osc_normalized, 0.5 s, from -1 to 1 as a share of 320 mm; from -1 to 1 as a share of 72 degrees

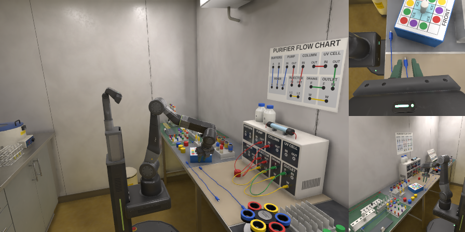R 397 -112 73, -3 50 -86, 100 6 0, 26. Base. Camera -112 -1289 683, 26 94 -23, 96 -28 -4

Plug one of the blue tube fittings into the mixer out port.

[0.001, 0.001, -0.011, 0.000, 0.000, 0.000, 0.53, 0.000, 0.000, 0.000]
